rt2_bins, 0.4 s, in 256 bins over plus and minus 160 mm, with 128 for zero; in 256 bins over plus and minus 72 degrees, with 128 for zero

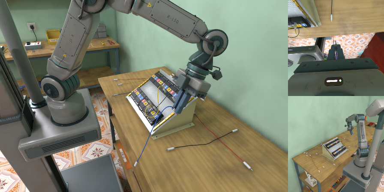R 406 -327 233, -38 -1 -92, 2 -100 0, 7. Base. Camera 124 -675 564, 35 76 -55, 91 -41 1

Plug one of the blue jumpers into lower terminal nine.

0 122 195 96 128 128 128 255 128 128 128
